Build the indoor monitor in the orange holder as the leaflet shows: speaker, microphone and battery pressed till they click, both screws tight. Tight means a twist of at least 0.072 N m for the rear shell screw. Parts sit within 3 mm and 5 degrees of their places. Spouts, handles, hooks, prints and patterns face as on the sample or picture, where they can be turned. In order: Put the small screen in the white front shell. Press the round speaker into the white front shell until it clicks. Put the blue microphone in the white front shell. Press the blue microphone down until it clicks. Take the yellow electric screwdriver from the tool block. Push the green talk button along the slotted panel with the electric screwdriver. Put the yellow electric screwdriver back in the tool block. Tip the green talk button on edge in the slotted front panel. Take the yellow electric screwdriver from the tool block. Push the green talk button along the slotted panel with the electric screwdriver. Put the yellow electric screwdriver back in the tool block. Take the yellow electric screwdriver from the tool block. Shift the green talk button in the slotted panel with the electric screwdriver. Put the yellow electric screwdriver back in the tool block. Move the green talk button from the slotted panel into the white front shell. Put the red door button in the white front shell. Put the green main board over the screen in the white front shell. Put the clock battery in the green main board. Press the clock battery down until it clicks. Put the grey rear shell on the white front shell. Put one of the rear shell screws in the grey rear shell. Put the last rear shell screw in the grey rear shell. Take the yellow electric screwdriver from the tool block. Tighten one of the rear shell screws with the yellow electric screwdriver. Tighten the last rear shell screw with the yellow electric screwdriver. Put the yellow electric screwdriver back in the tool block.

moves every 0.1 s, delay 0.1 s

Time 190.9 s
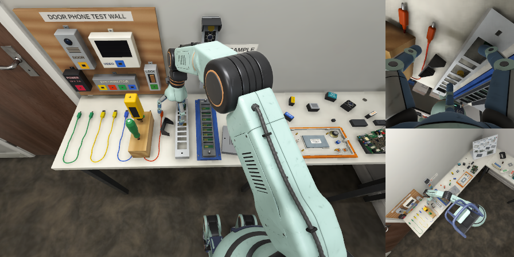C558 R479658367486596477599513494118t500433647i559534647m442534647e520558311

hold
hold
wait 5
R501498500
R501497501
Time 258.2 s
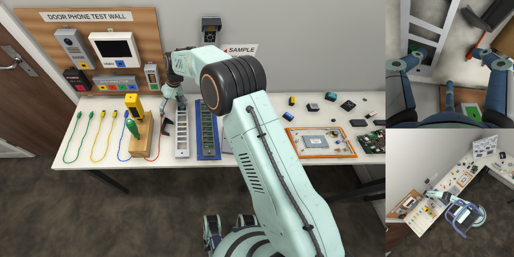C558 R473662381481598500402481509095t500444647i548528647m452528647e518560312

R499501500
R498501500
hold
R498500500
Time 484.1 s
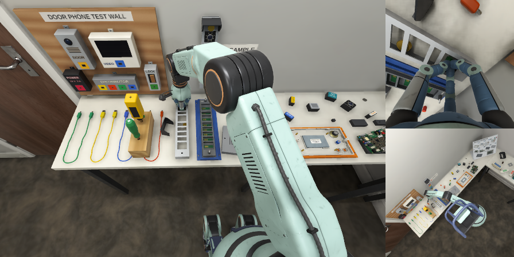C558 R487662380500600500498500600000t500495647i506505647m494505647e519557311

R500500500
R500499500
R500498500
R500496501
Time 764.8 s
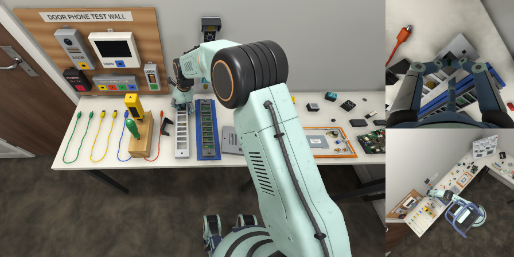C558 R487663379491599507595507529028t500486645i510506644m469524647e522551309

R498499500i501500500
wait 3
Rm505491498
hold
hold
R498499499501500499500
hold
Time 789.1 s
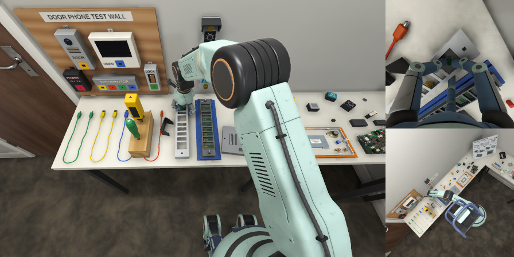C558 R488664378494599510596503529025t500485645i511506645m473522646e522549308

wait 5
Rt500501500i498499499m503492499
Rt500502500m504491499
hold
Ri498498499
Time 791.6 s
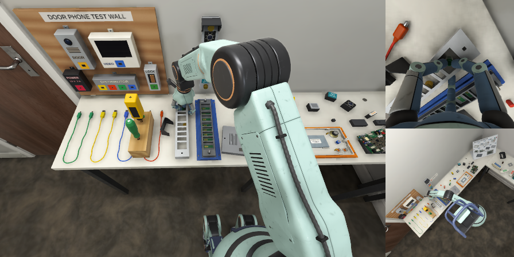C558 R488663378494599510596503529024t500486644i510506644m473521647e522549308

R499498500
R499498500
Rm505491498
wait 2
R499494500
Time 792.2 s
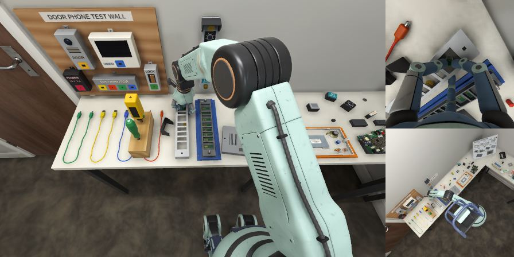C559 R488663378493599510596503529024t500486644i510506644m473522647e522549307

R499490500
R499486502
R498485505
R498488510t500502500i497498499
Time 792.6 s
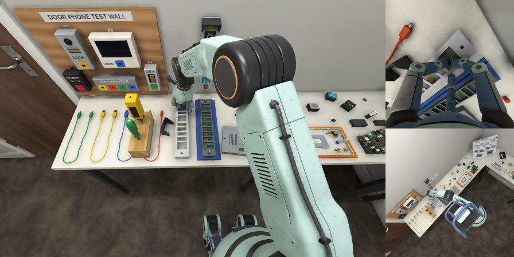C558 R488658378493599510596503529021t500486644i510506644m476517646e523547307

R499493514
R500498516t500502500i498499499m501498499
R500502515t500497502i505503503m505496502
R499503510t500496502m506496502
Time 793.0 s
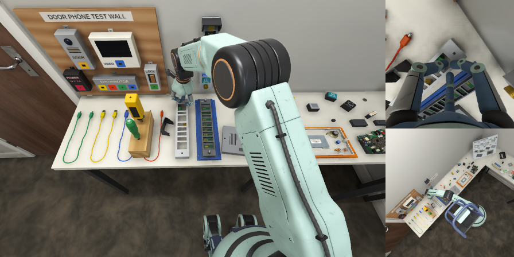C558 R488656385493599510596503529014t500488645i508505644m479512645e522551309

R499502505501500500500m507496502
R500502501t500501500i499499500m500500499
Rt500499500i501501500m501500500
R500500500m503499500
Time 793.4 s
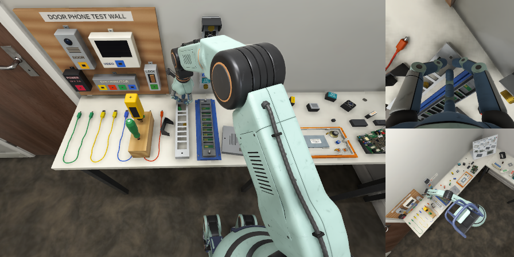C558 R488657386493599511596503529015t500486646i512507646m483510646e522552310

R500497500
R500494500
R500493500m501499500
R500494500
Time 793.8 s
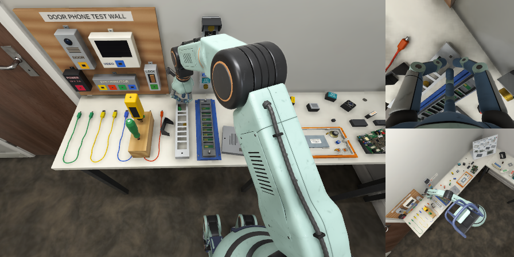C558 R488655386493599511596503529015t500484646i513508646m487508647e522551309

R500496500
hold
hold
R499498500500495500500
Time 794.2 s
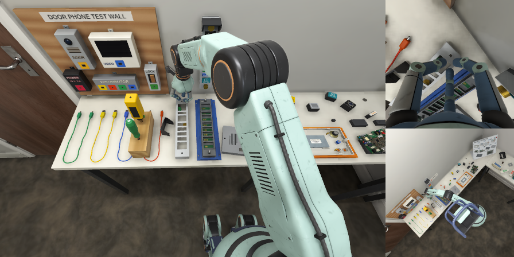C558 R488654386493599511596503529015t500484646i513508646m486508647e522551309

R498496499500489499500t500494500i506503500m494503500
R497496499501481499500t500482500i516509500m484509500
R495498498501473498500t500471500i526515500m475515500
R494499498501469498500t500467500i530517500m471517500
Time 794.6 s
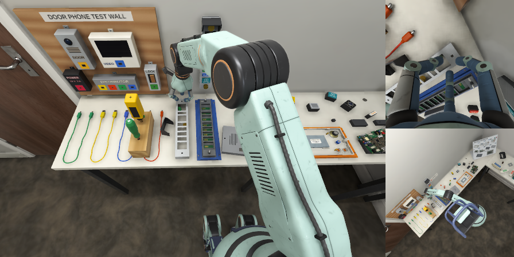C558 R486652386492599510584501554048t500467647i527516647m473515647e522551309

R494500498501468499500
R495500498502469499500i512507500
R495500499502469499500
R494500498502468499500m498501500
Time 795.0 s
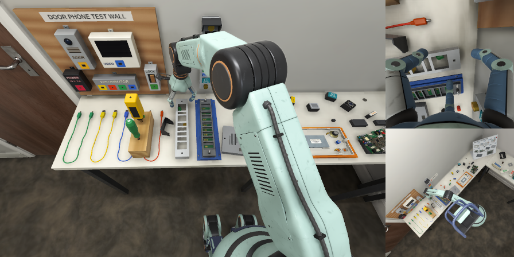C558 R484652385490599508555499584094t500445646i548527647m453527647e522551309

R495501498502469499500
R495500498503469499500
R494500498503468499500
R494500498503468499500
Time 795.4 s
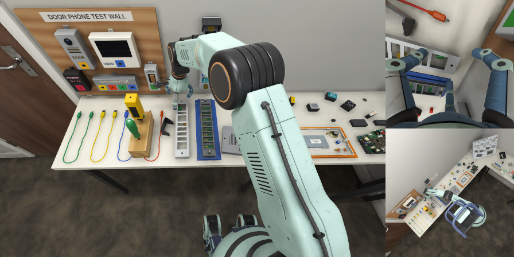C558 R481652384488599506504494600095t500444646i548528647m452528647e521552309

R495500498502469500500
R495500498503469500500
R494500499503468500500
R494500498503469500500
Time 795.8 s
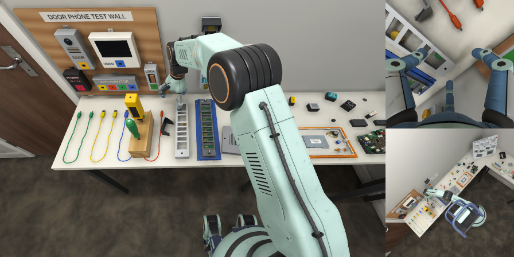C558 R479652383486599504458491590095t500444646i548528647m452528647e520553309

R494500498504468500500
R495500498504468500500
R495500498504469501500
R494500498504469501500
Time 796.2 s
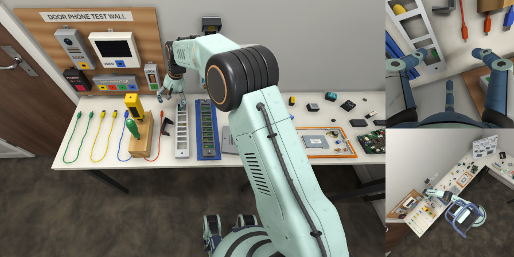C558 R476652382483599502421486560095t500444646i548528647m452528647e520554310

R494501498504469501500
R494504498504469501500
R495506499504472501500
R497508499503480501500
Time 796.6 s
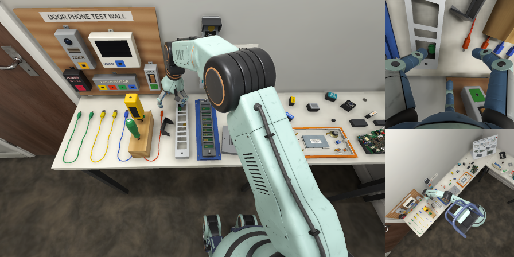C558 R474654382481598500403482519095t500444646i548528647m452528647e519556310

R499509499502490500500
R500506500501497500500
hold
R500500500500500500500
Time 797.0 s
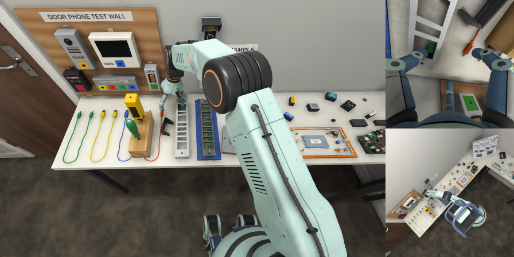C558 R473656381481598500402481509095t500444646i548528647m452528647e519557311

hold
R500500500
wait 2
R496502500
R491503500
R491505501500501500500
R494505501
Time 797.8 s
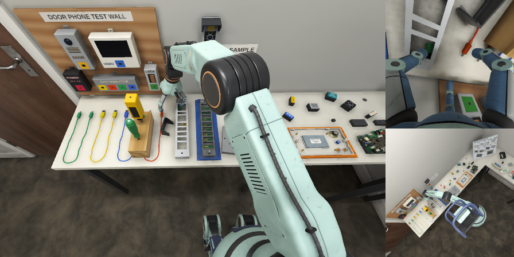C558 R471657381481598499402481510095t500444646i548528647m452528647e517559311

R496505500500501500500
R497504500
R498503500
R499502500
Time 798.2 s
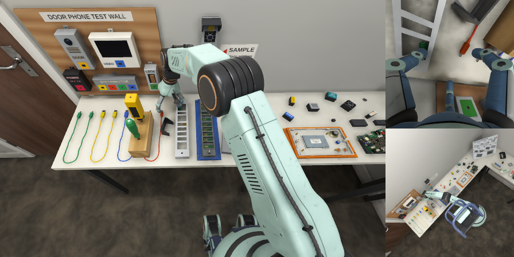C558 R470659382481598500402481511096t500443646i548528647m452528647e516560311

R500502500
hold
R500501501500501501500
R501501501t500501501
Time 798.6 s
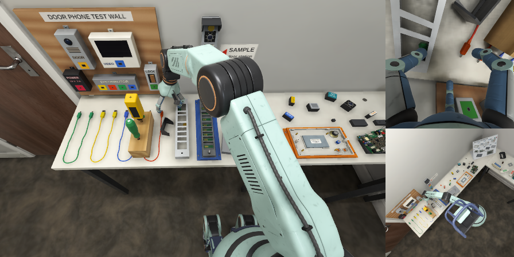C558 R470660382481598500402482511096t500443646i548528647m452528647e516561311

R502501501500501500500t500502501
R502501501500502500500
R502501501
R503501501500502501500
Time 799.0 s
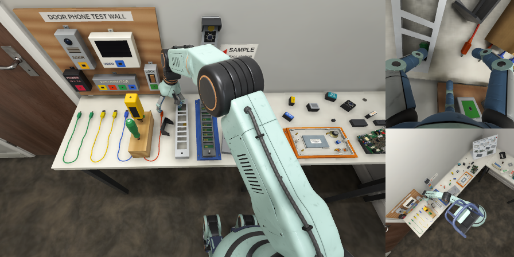C558 R470660382481598500403481513095t500444647i548528647m452528647e517560312

R503502501500503500500
R503502501
R502502501500502501500
R502501501500502501500t500499500
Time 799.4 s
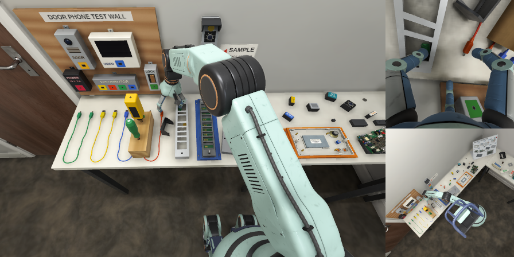C558 R472660383481598501403482516095t500445647i548528647m452528647e517560312

R502501501500502500500
R502501501500502500500t500499499
hold
R501500500
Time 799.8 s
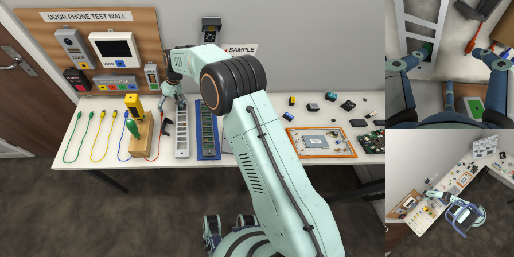C558 R472660383481598501404481519095t500444647i548528647m452528647e518560312

hold
hold
hold
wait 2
R500498498500496500500
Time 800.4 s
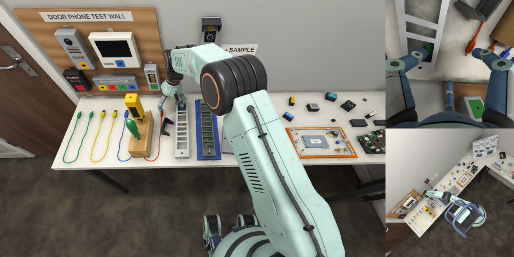C558 R473660383481598501404481519095t500444646i548528647m452528647e518560312

R499497497500493500500
R497497497500494500500
R494498497500496500500
R494500497500498500500
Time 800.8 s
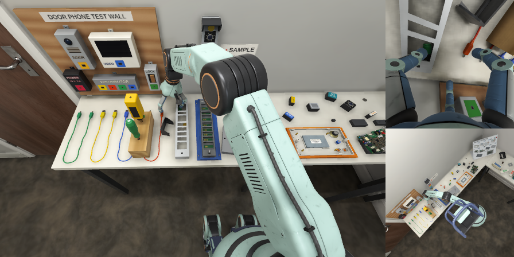C558 R471659382481598500402481511095t500444646i548528647m452528647e517559311

R496501498500498500500
R498502499
hold
R500501500
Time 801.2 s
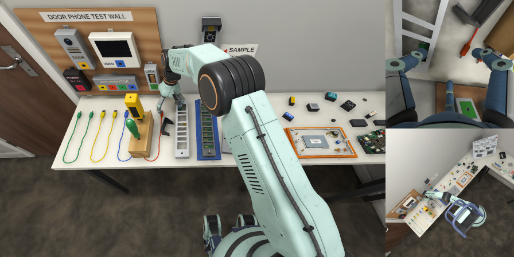C558 R470660381481598499402481509095t500444646i548528647m452528647e517560311

R500501500
R501501500
R502501500
R502501501500501500500t500500501
R502501501
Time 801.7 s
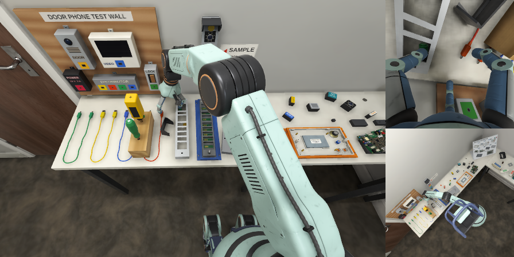C558 R471660381481598500402481510095t500444646i548528647m452528647e517560311

R503501501500501500500
R503501501500502501500
R503501501
R503501501500501500500
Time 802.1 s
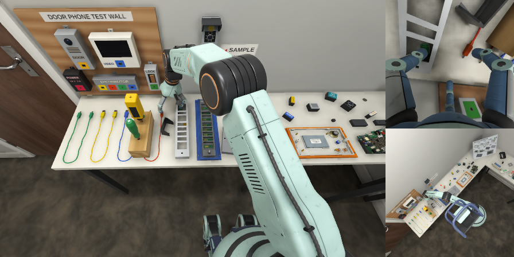C558 R472660382481598500403481512095t500444647i548528647m452528647e518559311

R503501501500501500500
R503501501500502500500
hold
R501501500
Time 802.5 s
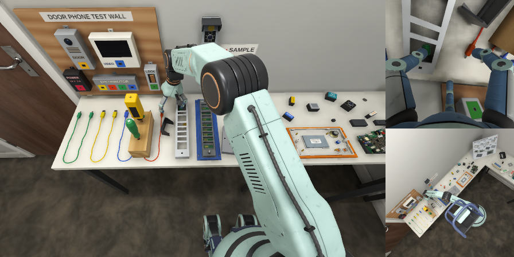C558 R473660382481598500403481514095t500444647i548528647m452528647e518559311

R501500500500501501500
R501500500
Rt500500499
hold
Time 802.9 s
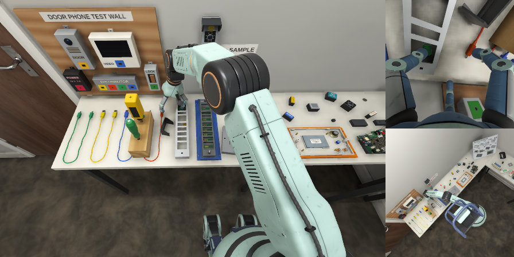C558 R473660382481598500403481514095t500444647i548528647m452528647e518559311

hold
hold
hold
R500498500500499500500
R500497500500498500500
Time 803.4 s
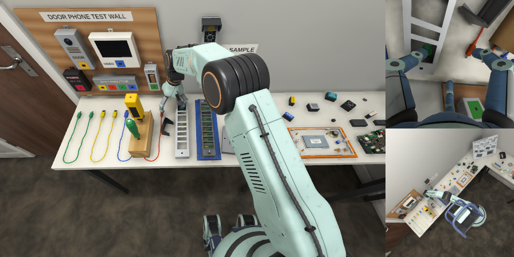C558 R473660382481598500403481514095t500444646i548528647m452528647e519559311

R497497499500498500500
R494498498500498500500
R493500498500497500500
R495501498
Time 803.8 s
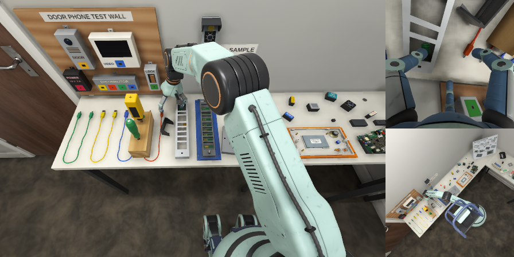C558 R472659381480598500403481511095t500444646i548528647m452528647e518559311

R497502499500499500500
R499502500
R500502500
hold
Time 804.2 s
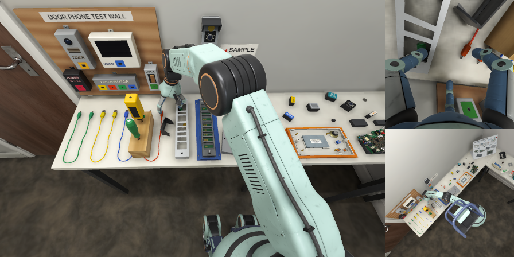C558 R471660381481598499402481509095t500444646i548528647m452528647e517559311

R501501500t500500501
R502501500
R503501501500501500500t500499501
R503501501
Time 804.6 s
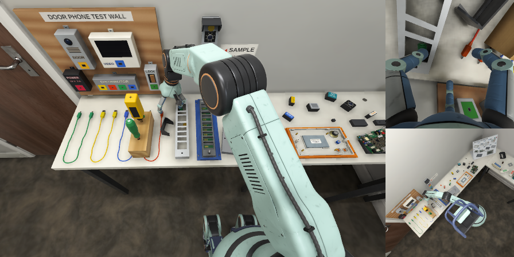C558 R471660381481598500402481510094t500445647i548528647m452528647e517559311

R504501501500501500500t500498500
R504502501t500498500
R504501501500502500500
R504501501
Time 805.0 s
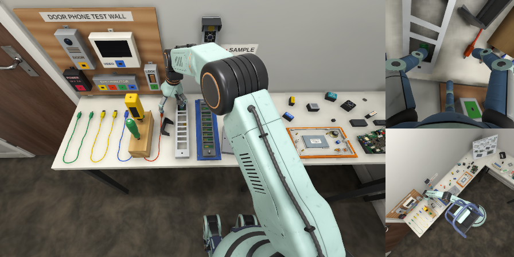C558 R473660382481598500402482512096t500444647i548528647m452528647e518559311

R503501502500501501500
R503501502500501501500
R503501501
R502500500500501500500
